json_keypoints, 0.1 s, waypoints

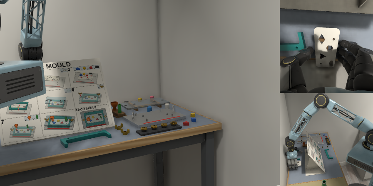R 684 367 828, 0 -1 -100, -73 69 0, 84, tips 0 -55 176, 30 52 178, 0 52 178, -30 52 178. Camera -428 -617 1198, 90 39 -21, 39 -92 -5
{"arm": {"points": [683.9, 367.7, 948.5, 721.6, 331.3, 828.7, 645.9, 402.8, 828.3], "thumb": [0.0, -55.0, 176.1], "index": [30.3, 52.5, 177.9], "middle": [0.0, 52.5, 177.9], "ring": [-30.3, 52.5, 177.9]}}

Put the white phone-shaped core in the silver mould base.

{"arm": {"points": [684.0, 367.3, 949.2, 716.4, 336.1, 829.4, 651.6, 397.3, 829.1], "thumb": [0.0, -46.3, 176.1], "index": [30.3, 43.7, 177.9], "middle": [0.0, 43.7, 178.0], "ring": [-30.3, 43.7, 178.0]}}
